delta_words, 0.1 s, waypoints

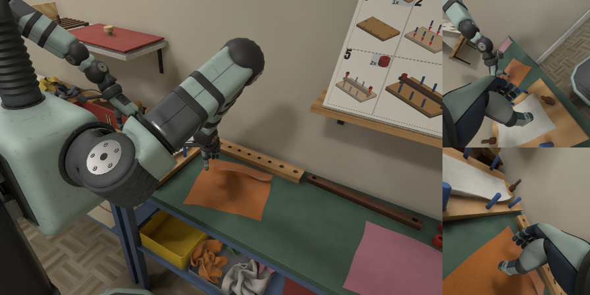R -32 625 796, 0 100 0, 18 0 98, 47, tips 13 8 105, 18 68 106, 3 68 106, -11 69 102. L -287 522 821, 0 100 -1, -92 0 40, 45, tips 13 -11 105, 18 -68 105, 3 -68 105, -10 -69 102. Base. Camera 694, 1 58 81, 100 -2 0

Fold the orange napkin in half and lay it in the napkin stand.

R right 23 up 9 away 2 ccw 9 close 4t500501499i500499499m500499500r500500500 L right 10 down 3 near 7 tipaway 0 open 1t500501500i500500500m500500500 B500500500
